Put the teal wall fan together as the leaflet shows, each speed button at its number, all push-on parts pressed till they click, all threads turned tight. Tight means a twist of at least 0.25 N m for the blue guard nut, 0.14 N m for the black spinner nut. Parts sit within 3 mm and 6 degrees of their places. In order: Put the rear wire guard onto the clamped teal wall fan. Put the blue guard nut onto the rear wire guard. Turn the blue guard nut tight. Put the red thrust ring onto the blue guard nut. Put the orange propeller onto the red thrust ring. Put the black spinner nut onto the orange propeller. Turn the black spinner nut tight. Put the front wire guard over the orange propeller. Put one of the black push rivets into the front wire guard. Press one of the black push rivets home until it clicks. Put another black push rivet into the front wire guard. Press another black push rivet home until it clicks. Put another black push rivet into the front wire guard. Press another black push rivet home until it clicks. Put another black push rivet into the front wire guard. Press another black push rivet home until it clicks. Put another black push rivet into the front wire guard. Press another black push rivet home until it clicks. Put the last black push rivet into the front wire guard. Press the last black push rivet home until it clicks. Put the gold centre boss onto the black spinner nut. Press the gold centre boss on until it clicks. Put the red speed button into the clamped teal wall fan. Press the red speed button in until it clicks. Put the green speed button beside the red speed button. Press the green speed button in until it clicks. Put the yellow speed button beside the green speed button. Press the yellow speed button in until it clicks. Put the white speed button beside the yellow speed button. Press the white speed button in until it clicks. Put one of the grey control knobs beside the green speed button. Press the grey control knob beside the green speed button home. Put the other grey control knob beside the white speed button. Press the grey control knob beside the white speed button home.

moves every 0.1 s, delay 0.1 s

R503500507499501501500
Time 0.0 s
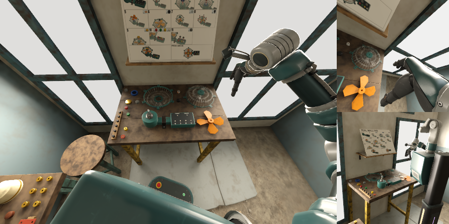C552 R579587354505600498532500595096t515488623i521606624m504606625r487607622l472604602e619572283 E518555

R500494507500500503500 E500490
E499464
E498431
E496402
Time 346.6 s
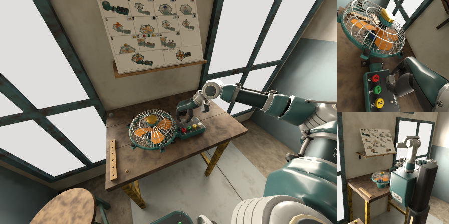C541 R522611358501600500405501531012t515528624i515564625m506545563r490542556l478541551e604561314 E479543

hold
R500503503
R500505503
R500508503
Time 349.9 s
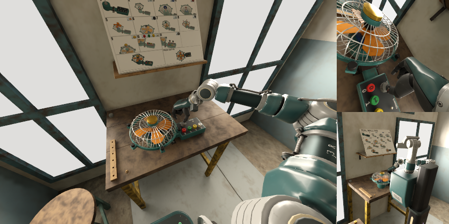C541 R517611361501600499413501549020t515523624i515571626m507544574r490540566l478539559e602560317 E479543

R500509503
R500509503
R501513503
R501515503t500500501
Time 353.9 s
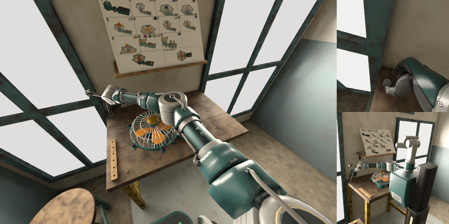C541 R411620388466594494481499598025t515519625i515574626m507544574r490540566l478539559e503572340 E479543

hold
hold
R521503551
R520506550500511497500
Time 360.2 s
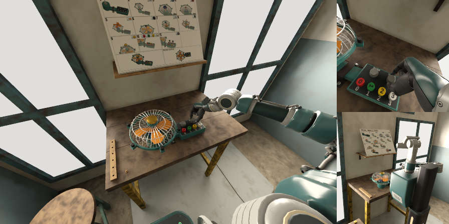C541 R536615364470594486462502592011t516530624i515566625m507545562r490543556l478542551e613563300 E479543

Rt501509498i501491498
Rt500501500i500499500
Rt500499500i500501500
Rt500499500i500501500
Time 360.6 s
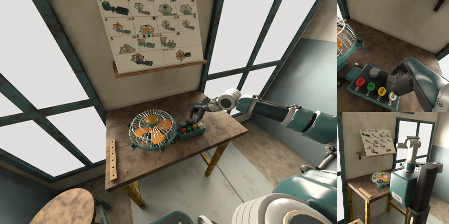C541 R536615364470594486462502592012t516529624i515566625m507545562r490543556l478542551e613563300 E479543

Rt500498500i500502500
Rt500498500i500502500
Rt500497500i500503500
Rt500496500i500502500m500499504r500498502l500499501
Rm500499506r500498506l501498505
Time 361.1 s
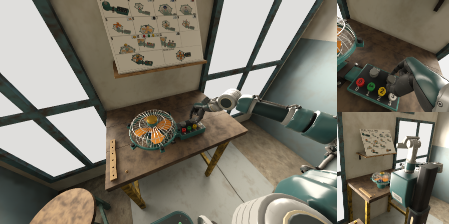C541 R536615364470594486462502592018t515525624i515570625m507545562r490543556l478542551e613563300 E479543

Rm500500506r500500505l500498504
Rm499500506r500500503l500500504
Rm499500505r500500502l501499504
R501499503m500499504r500500502l501499504
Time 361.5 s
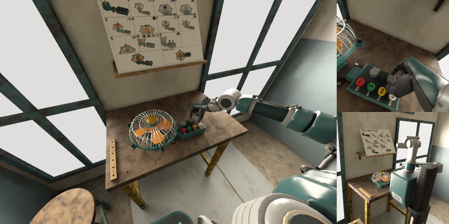C541 R536615364470594486462502592020t515523624i515571625m506544571r490541561l478540556e613563300 E479543

R501495503m500500502r500500502
R500491503m500500502r500500502
R500489504r500500502l500500501
R498490508
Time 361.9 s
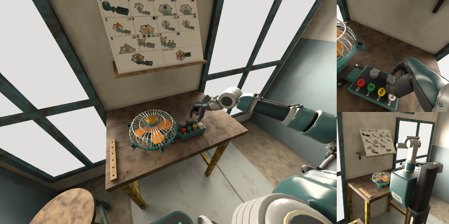C541 R536612364470594486462502593020t515523624i515571625m506543574r490541564l479539559e613563300 E479543

R497494514r500499501
R496499517r500499501
R496502517
R497503512
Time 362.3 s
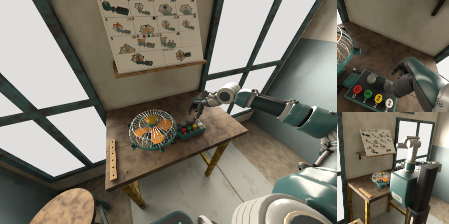C541 R535610368470594486462502592020t515523624i515571625m506543574r490540566l478539560e611562303 E479543

R499504507
R501506504
R501508503
R501511503t499500500
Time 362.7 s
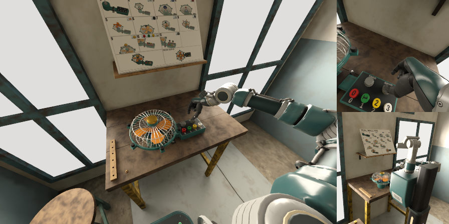C541 R534611370470594486462501593020t516522624i515571625m506543574r490540566l478539560e610563305 E479543

R500515503
R500516502t498500500
R500516502t497500500
R500511502
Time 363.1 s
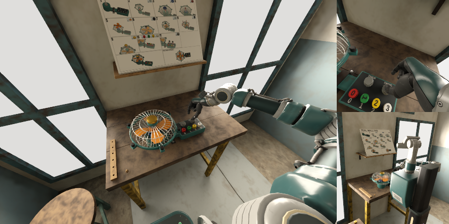C540 R534612371469594486462502593021t517522624i515571625m506543574r490540566l478539560e609563307 E479543

R500503501
R500499501t496501501
R501499501
Rt498502500
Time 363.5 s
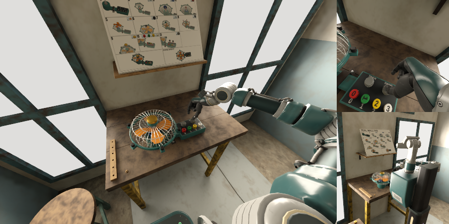C541 R534611370470594485462502592021t514522625i515571625m506543574r490540566l478539560e610563305 E479543

hold
hold
Rt501499500
Rt502499500
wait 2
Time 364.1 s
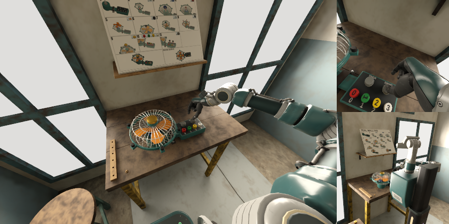C541 R534611370470594486462502592020t515522624i515571625m506543574r490540566l478539560e610563305 E479543

R501491503t500495500i500505500
R503480502t500489500i500511500
R509467499t500485500i500515500
R514461496t500483500i500517500
R518458495t500482500i500517500
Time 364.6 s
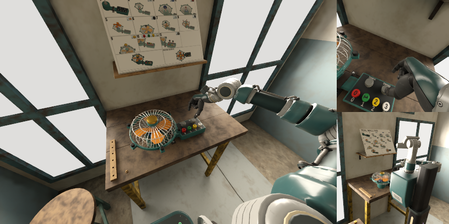C541 R536604369470594486462502593035t515512625i515582626m506543574r490540566l478539560e611562303 E479543

R518460495
R515468496
R511477498i500501500
R506488501
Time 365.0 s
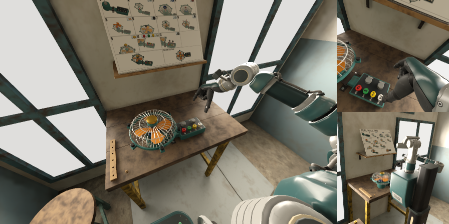C541 R542588366470594486462502593062t515495625i515599626m506543574r490540566l478539560e613561299 E479543

hold
hold
R500499503
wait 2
R500498503
R500497503
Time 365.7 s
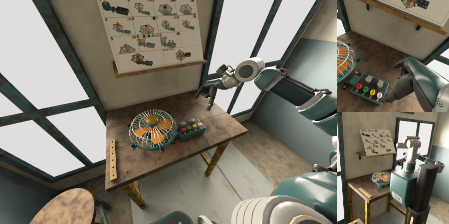C541 R544586366470594486462502593062t515494625i515599626m506543574r490540566l478539560e613561298 E479543

hold
hold
hold
hold
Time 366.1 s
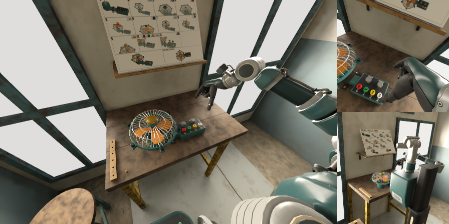C541 R544585366470594486462502593062t515494625i515599626m506543574r490540566l478539560e613561299 E479543

hold
hold
hold
hold
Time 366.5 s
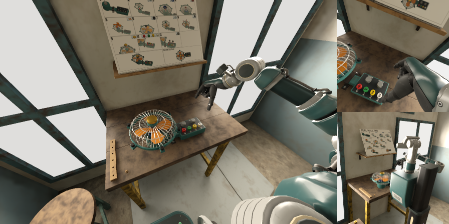C541 R544585366470594486462502593062t515494625i515599626m506543574r490540566l478539560e613561299 E479543

hold
hold
hold
hold
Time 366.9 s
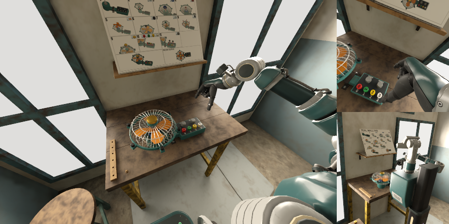C541 R544585366470594486462502593062t515494625i515599626m506543574r490540566l478539560e613561299 E479543

done
